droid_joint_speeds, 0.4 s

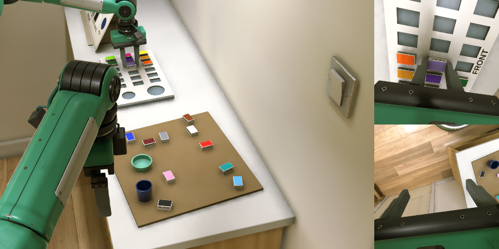R joints 116 56 -86 121 -64 104 -112, 438 -244 328, 0 0 -100, 0 100 0, 110. L joints 101 83 -115 88 92 -75 104, 498 638 37, 0 -1 -100, -98 -18 0, 33. Torso joints 535. Camera 505 -909 974, 9 78 -62, 99 -13 -1

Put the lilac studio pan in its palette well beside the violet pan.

[0.00, 0.00, 0.00, 0.00, 0.00, 0.00, 0.00, 0.00, -0.03, -0.01, -0.01, -0.01, 0.00, 0.04, 0.00, 0.77, 0.000]
